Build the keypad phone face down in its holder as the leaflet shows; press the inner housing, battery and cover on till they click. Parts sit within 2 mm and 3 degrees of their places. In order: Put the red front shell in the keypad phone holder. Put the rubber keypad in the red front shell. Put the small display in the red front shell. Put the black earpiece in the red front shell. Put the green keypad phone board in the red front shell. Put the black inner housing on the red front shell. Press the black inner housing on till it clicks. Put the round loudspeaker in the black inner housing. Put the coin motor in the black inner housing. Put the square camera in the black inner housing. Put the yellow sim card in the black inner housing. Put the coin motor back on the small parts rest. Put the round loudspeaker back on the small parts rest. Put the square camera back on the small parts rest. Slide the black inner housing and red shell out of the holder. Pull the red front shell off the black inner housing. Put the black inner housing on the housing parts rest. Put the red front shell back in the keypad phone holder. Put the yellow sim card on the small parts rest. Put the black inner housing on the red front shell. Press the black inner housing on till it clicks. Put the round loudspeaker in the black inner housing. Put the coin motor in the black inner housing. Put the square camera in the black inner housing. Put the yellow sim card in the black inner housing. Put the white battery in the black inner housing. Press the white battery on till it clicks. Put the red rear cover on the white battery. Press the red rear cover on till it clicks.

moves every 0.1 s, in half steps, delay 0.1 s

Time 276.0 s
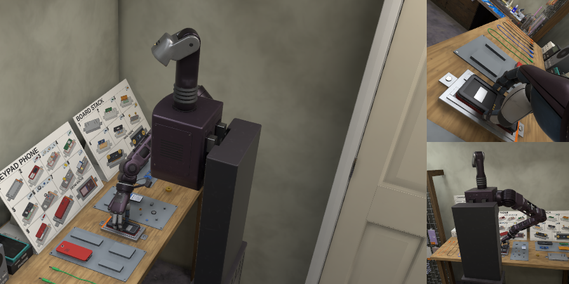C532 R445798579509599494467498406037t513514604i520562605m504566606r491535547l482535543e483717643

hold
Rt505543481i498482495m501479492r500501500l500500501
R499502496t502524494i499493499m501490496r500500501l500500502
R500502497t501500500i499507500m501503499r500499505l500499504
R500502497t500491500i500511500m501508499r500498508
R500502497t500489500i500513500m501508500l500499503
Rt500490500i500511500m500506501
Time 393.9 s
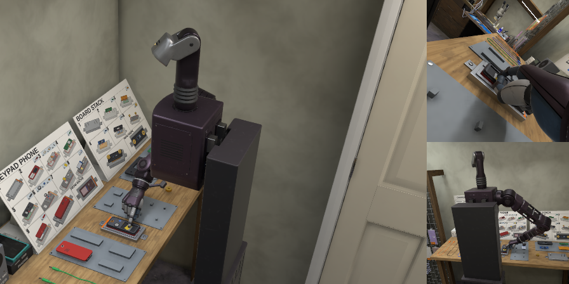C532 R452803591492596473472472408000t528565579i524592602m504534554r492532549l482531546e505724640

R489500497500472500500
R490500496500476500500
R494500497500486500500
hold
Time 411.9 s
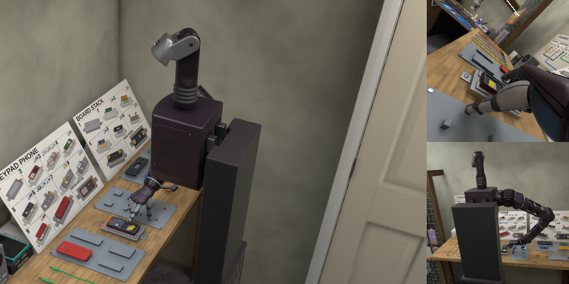C532 R457799589481593469451464420040t560529596i517605596m503559601r491541585l482534566e498711649

Rt488557467m500569486r495577501l483567509
Rt480532482i502505494r497548482l490553489
Rt492508496m501504496r500510494l498516492
Rt496498504i501495505m500484511r500496503l500502498
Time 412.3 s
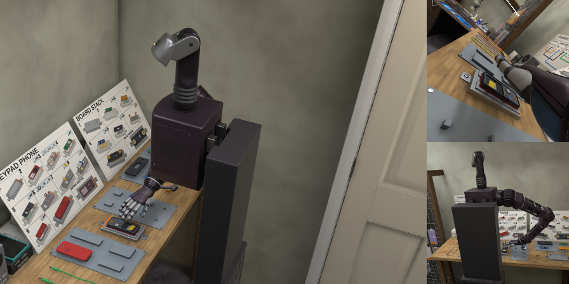C532 R457798589481593469451464420025t551585564i522618585m503626588r486617587l466598577e498711649

Rt493491511i502487511m500437515r502459515l501487507
Rt486487513i502481513m501413484r505424494l509453506
Rt481486510i502485509m501433454r505427461l514436480
Rt484489506i501492504m501471456r499460451l512453462
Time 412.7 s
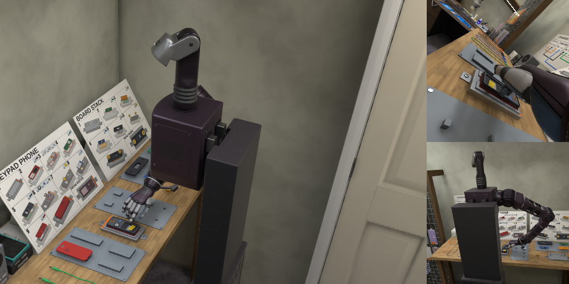C532 R457799589481593469451464420000t536572578i524596601m504537578r491540583l474548582e498711649

Rt490496501r500491470
Rt497498500i500500499m500500494r501500490l503499486
Rt500499500i500500499m500501495
R500504497t500498500i500500499r501500498l500500498
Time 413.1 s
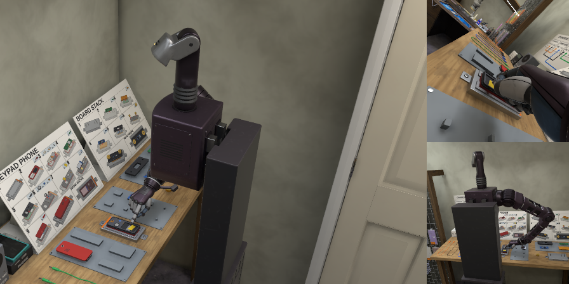C532 R457799589481593469451464420000t527567580i524591603m504533557r491531553l482531549e498711649

R500512497i500503498
R499518499i500503498r500500498
R499518499r500501498l500501498
R499514499
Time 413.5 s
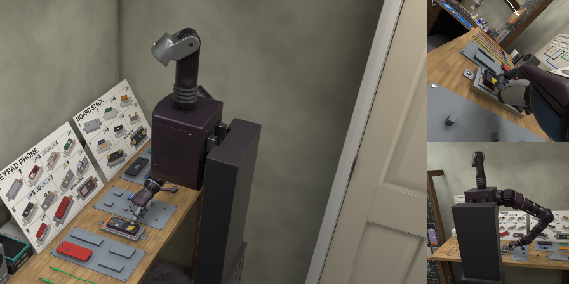C532 R457802589481593469452464420000t527565580i523589604m505534554r492531550l482531547e497713648

R500510497
R500506497
Ri501503498
Ri501503498
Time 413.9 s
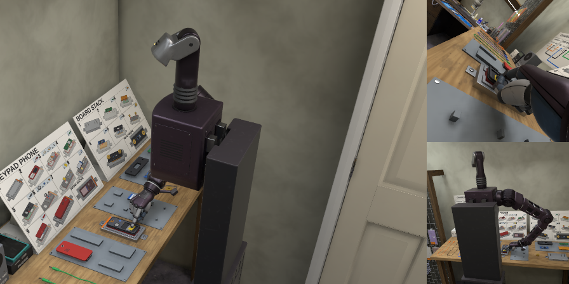C532 R457803589481593469451464420000t527565580i524589604m505534554r492532550l482532546e497714647

Ri501503498
Ri501504497
R499502499501498499500i501504497
R496500499501496499500i501504496
R492500497500492500500
R490500499500492500500i500503497
